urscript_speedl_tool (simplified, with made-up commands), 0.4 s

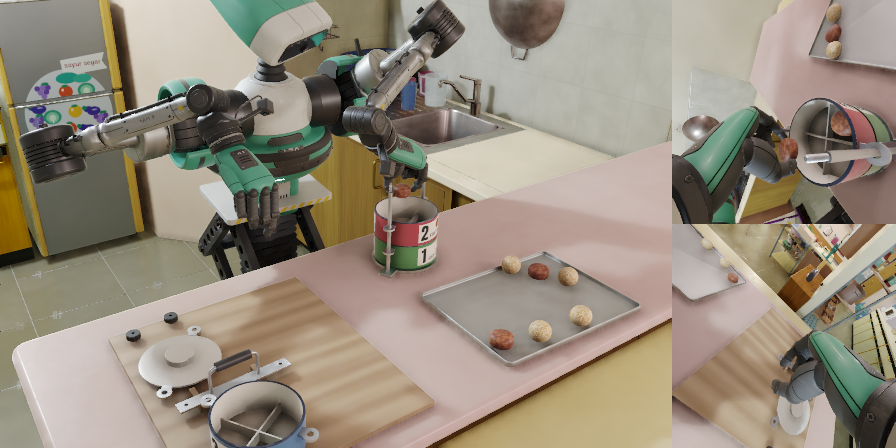R -130 499 983, 0 100 1, 67 1 -74, 13, tips 15 27 124, 15 66 125, 6 43 74, -10 40 66, -22 39 60. L 137 553 1259, -9 90 43, -97 2 -25, 21, tips 14 -22 124, 16 -71 125, 7 -44 70, -10 -41 63, -22 -39 57. Base. Camera 701, 0 45 89, 100 1 0

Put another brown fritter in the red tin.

right: speedl(in_tool([0.000, 0.000, 0.000, 0.00, 0.00, 0.00]), a=5)
right: rq_move(223)
right: set_thumb([0.000, 0.000, 0.000])
right: set_index([0.000, 0.000, 0.000])
right: set_middle([0.000, 0.000, 0.000])
right: set_ring([0.000, 0.000, 0.000])
right: set_little([0.000, 0.000, 0.000])
left: speedl(in_tool([0.051, 0.011, 0.089, 0.00, 0.00, 0.00]), a=5)
left: rq_move(239)
left: set_thumb([0.000, 0.000, 0.000])
left: set_index([0.000, 0.000, 0.000])
left: set_middle([0.000, 0.000, 0.000])
left: set_ring([0.000, 0.000, 0.000])
left: set_little([0.000, 0.000, 0.000])
set_base([0.000, 0.000, 0.000])
